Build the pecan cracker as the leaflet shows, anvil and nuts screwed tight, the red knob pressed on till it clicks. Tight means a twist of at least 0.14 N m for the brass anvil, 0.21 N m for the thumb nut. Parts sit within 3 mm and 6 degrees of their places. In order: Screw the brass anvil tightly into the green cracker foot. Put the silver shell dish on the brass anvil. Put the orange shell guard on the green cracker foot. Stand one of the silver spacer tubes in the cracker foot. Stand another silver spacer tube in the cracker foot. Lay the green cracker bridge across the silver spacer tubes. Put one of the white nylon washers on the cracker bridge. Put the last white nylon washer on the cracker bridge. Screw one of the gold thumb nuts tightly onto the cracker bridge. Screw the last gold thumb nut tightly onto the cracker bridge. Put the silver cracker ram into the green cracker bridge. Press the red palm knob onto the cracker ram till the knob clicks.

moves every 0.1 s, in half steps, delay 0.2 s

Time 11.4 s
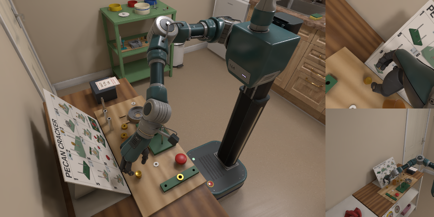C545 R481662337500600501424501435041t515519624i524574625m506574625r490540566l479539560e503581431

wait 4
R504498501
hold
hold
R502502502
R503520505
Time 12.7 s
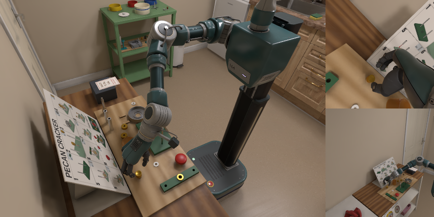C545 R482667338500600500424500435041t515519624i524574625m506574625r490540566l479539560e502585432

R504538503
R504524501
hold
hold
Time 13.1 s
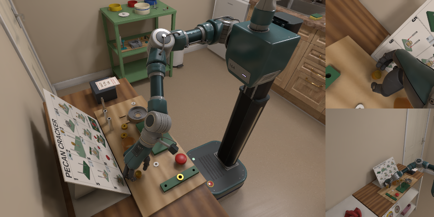C545 R482677339500600500424500435041t515519624i524574625m506574625r490540566l479539560e501593432

hold
Rt500504500i500496500m500496500
hold
Rt500504500i500496500m500496500
Rt500503500i500496500m500496500
Rt500503500i500496500m500496500
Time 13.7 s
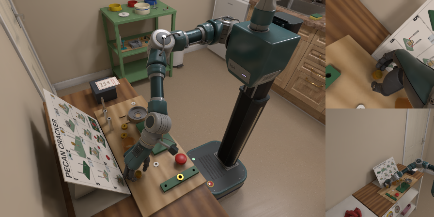C545 R482677339500600500424500435035t515521624i524571625m506571625r490540566l479539560e501594432

Rt500503500i500496500m500496500
Rt500503500i500496500m500496500
Rt500503500i500496500m500496500
Rt500503500i500496500m500496500
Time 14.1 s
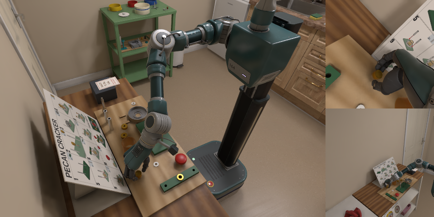C545 R482677339500600500424500435027t515525624i524567625m506567625r490540566l479539560e501594432

Rt499503500i500496500m500496500
Rt499504500i500496500m500498500
Rt500499500i499500500m499500500
Rt501504499i499498499m500498499r500500499
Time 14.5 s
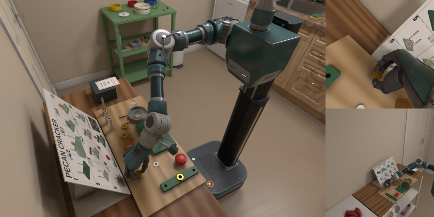C545 R482677339500600500424500435020t515528624i524562625m506563625r490540566l479539560e501594432

Rt501508498i499496498m500496498r500500497l500500498
Rt501511497i499494498m500494498
Rr500500497l501500497
R504484501r500500497
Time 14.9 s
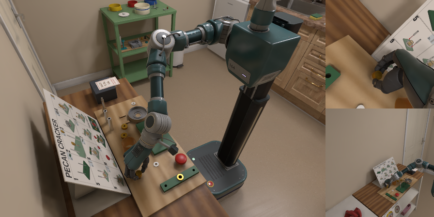C545 R482677339500600500424500435019t515529624i523562625m506562625r490540565l479539559e501594432

R504460501r500500497l501500497
R507442516500494500500t500509498r500500497
R516442544500484500500r500500497l500500498
R521456573500474500500r500501497l500500498
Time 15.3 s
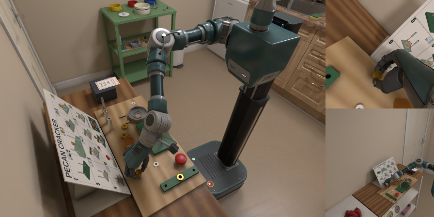C545 R482673339500600500424499435017t516530624i523562625m506562625r490540562l479539556e501591432

R526472592500466500500
R530482603502462500500i500495499r500501498l500501498
R534486606502462500500
R534486604502462500500
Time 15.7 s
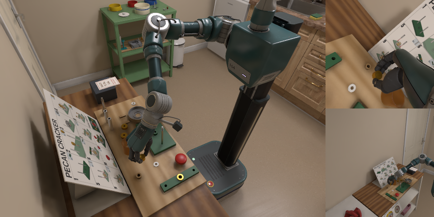C545 R486664355499600499439499421017t515529624i523561625m506562625r490540558l479539553e494581454

R534488604502460498500r499501499l500501499
R532494601502462498500
R531502597500464500500e509478593
R525518574500472500500r500502499l500501499e508492567
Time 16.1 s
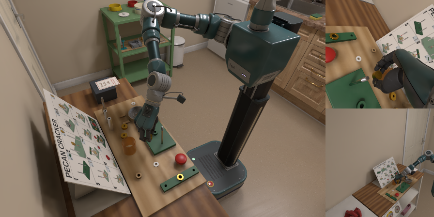C545 R492661374499600500459499409017t515529624i524561625m506562625r490541557l479541552e492577471

R516538537502484498500e499516528
R506540509e493526503
R502524500e496514497
hold
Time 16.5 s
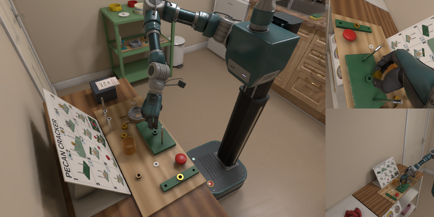C545 R497666389500600500478500402017t515529624i524561625m506562625r490543556l478542551e492578485

R504498501
hold
R502502498
R501506496
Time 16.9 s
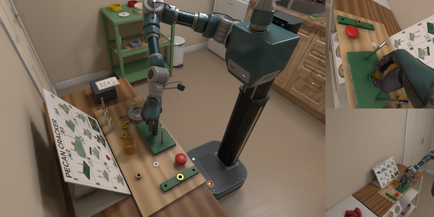C545 R497667389500600500478500402017t515529624i524561625m506562625r490543556l478542551e492578484

R503508496
R503508496
R502510498
R502512498
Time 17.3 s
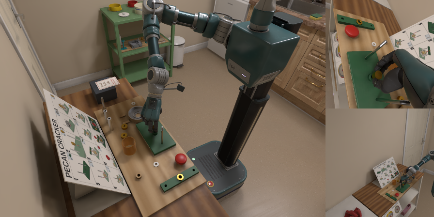C545 R496668389500600500478500402017t515529624i524561625m506562625r490543556l478542551e492579484

R502512500
R504508501
R504504499
hold
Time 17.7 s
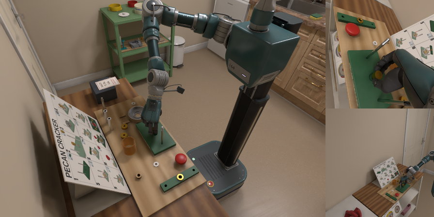C545 R496671389500600500478500402017t515529624i524561625m506562625r490543556l478542551e492581484

hold
R504502501500538500500e495552515
R502502500500578500500
R502500502498602500500t503510498
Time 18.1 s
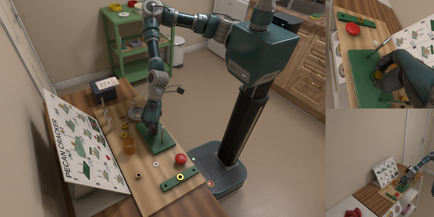C545 R496671389500600500478500402017t515529624i524561625m506562625r490543556l478542551e492582484

R502500500498608500500e492542444
R502500500498610500500e494522420
R504500501500610500500
R504500503500610500500
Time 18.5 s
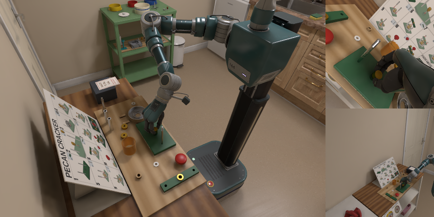C545 R496671389501600500424500435017t515530624i524562625m506562625r490543556l478542551e490594480

R504502503502608500500
R506502503502608498500e514516413
R508502503502608498500e518484410
R508502503502608500500e520464414
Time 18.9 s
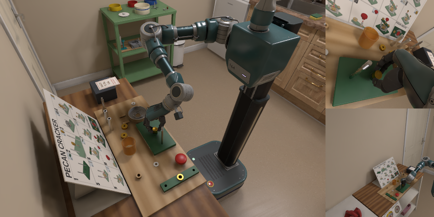C545 R496671389500600499401500516017t516530624i524562625m506562625r490543556l478542550e492601457

R508500501502608500500t500509497i498493498e521468427
R506500501500608498500
R506500503498608498500
R508500503498608498500
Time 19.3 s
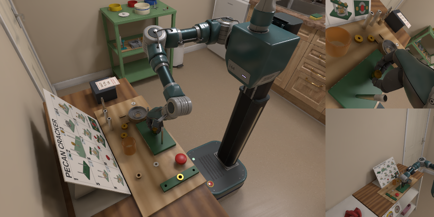C545 R496671389499600500434500575017t517530624i525562626m506561625r490543556l478542551e495595445

R508500501500608498500e508500479
R506502501500608498500t499511497i499494498m500499499e504494491
R504500501498608500500
R504500503498608498500
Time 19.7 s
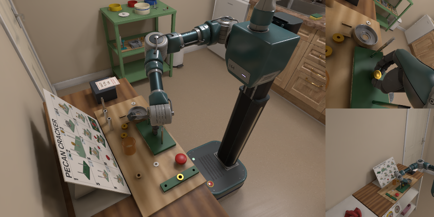C545 R497672389500600500505500600017t517528624i524561625m506558624r490543556l478542550e497599440

R504502503498608498500i499495498m500499499
R504500503498608498500t503512497i499496499m500499500
R504500503498608500500
R502500502498608500500i499497499
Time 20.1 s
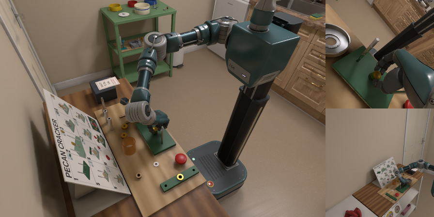C545 R497671389499600500574500568017t513528624i524560625m506558623r490543556l478542550e495602445

R502500502498610500500t505513497
R502500500498610500500t507513497
R502500500498608500500m500497499
R502500502498608500500
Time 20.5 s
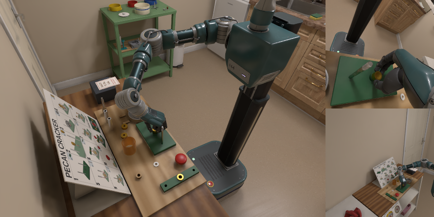C545 R497671389499600500600501496017t511528624i524560625m506559624r490543556l478542550e491604462

R502500502498608500500t507512497
R502500502498600500500
R504498501496588501500e502440545
R506498499496574501500e502406511
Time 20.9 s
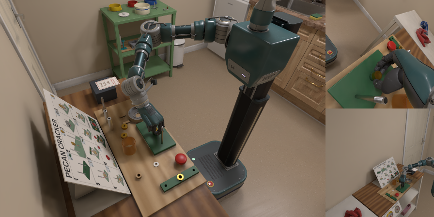C545 R496672388500600501569501427017t513529624i524561625m506559624r490543556l478542550e490602481

R506498501498544502500
R506498501498516500500
Rt505510498i499495499m500495498
hold
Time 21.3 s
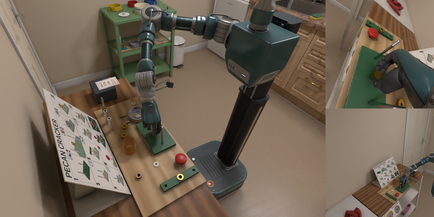C545 R496672389500600500524500403017t515529624i524562625m506560624r490543556l478542550e491588485

Rt503507499i499496499m500497499
Rt500502499i500499499m500499499
R508500499500496502500t499499500i500500499m500501500
R506500499500486502500t500499500i500501500m500502500
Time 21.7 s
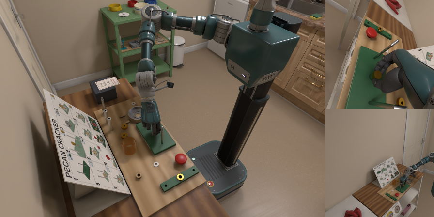C545 R496672389501600500522500403017t515529624i524562626m506560624r490543556l478542550e491588486

R506500499502470502500t500498500i500502500m500502500
R504500501502442502500t501498500i500503500m500502500
R502500500500416502500t501495500i500507500m500508500r500499502l500499501
R502500500500398500500m500509500r500498504l500499503
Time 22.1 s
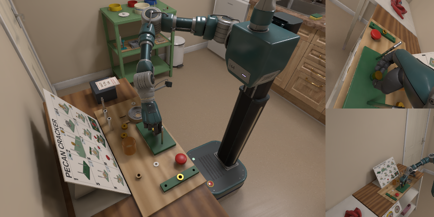C545 R497672389500600501537501407022t514527624i524564625m506563625r490543556l478542550e491591485

R502500498500390500500t500498500r500497505l501498506
R503500496502386500500i500502500m500502501r500499506l501499504
R504500499502386502500
R504498499502388502500r500501503l500500502
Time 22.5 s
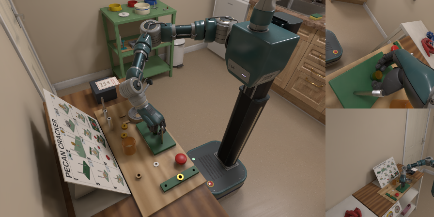C545 R496672389500600499589500455033t515523624i524570625m506571625r490540560l478540555e490601475

R502498500502388502500r500500502
R500498500502386502500r500500502
R500500500503386505500l500500502
R500500498503388505500r500499501
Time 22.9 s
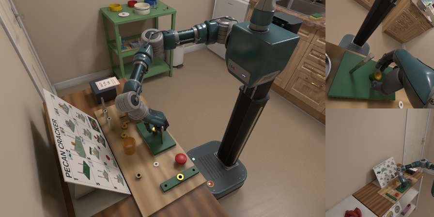C545 R497672389501600499594499534033t515523624i524571625m506571626r490541564l478540557e492603455

R500498498501388504500
R500498500501386504500l501499501
R500498500501386504500
R500498498501388504500
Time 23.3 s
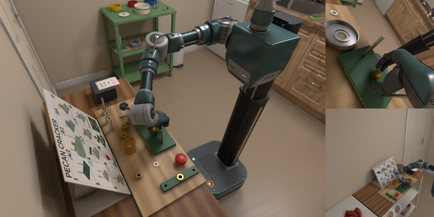C545 R497672389501600499540500591033t515523624i524571625m506571626r490540566l478540559e497600441

R500498498501388504500
R502498498502388502500
R502498498502388502500
R502498498500388502500
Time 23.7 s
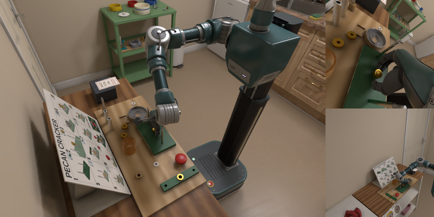C545 R496672389500600500461500592033t515523624i524571625m506571626r490540566l479539560e497594439

R502498500500388502500
R502498500500388500500
R502498498502390500500
R504498499502390502500
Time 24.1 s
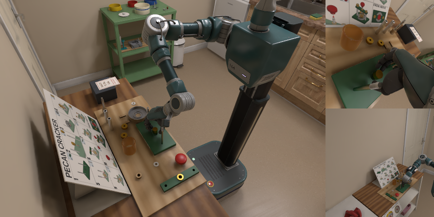C545 R496672389500600500406500535033t515523624i524571625m506571626r490540566l479539560e495585446

R504500499500388502500
R502500500500388500500e491484596
R502498502500390500500e490518612
R502498502500392500500e494518599
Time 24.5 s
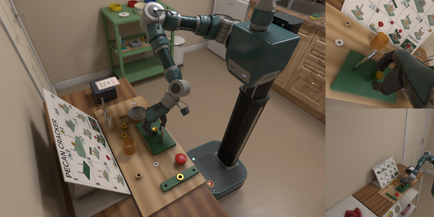C545 R497672388500600501410500456033t515523624i524571625m506571626r490540566l479539560e493579461

R500500502500398500500
R498498500498422500500e509466520
R500498500498452500500e506478509
R500498500498480500500
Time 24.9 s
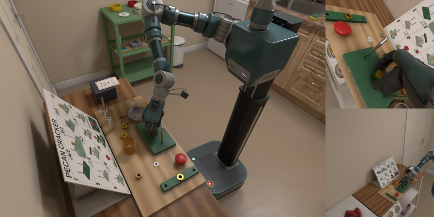C545 R497672389499600501464501407033t515523624i524571625m506571626r490540566l479539560e492578479

R500498500498494500500
hold
hold
Rt500502500i500498500m500497500
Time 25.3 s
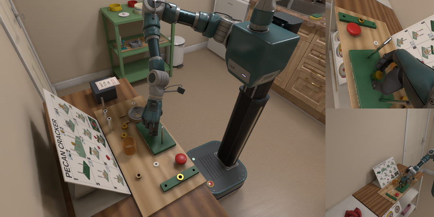C545 R497672389500600500479500402033t515523624i524571625m506571626r490540566l479539560e493575480

R502500500500502500500t500504500i500496500m500495500e498508510
Rt500504500i500496500m500495500e498514512
Rt500504500i500496500m500494500e496520509
Rt500504500i500496500m500494500
